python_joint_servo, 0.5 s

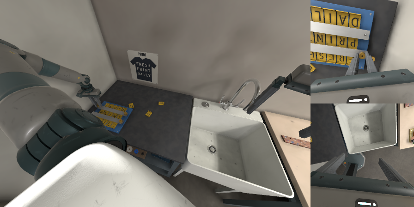R joints 115 36 -93 114 -67 92 -102, 504 -138 416, 0 0 -100, 0 -100 0, 128. L joints 23 103 -76 88 -70 40 -164, 255 778 47, 0 0 -100, -61 79 0, 23. Torso joints 862. Base. Head 39 48. Camera 115 52 705, 52 42 -75, 63 -78 0
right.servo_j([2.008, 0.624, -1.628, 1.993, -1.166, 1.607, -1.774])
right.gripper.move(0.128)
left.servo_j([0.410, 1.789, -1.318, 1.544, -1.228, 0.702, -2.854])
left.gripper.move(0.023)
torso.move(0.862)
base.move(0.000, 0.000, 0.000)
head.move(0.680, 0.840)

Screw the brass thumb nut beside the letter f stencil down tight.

right.servo_j([2.008, 0.624, -1.628, 1.995, -1.167, 1.606, -1.773])
left.servo_j([0.392, 1.791, -1.308, 1.546, -1.226, 0.691, -2.165])
left.gripper.move(0.035)
